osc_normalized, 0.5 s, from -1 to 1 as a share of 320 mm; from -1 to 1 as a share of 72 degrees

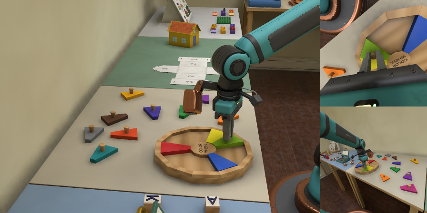R 385 289 53, -3 -3 -100, 5 100 -3, 16. Camera 117 1372 632, 37 -83 -41, -91 -41 0

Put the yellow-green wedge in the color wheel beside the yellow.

[-0.002, -0.001, -0.005, 0.013, -0.014, -0.002, 1.00]
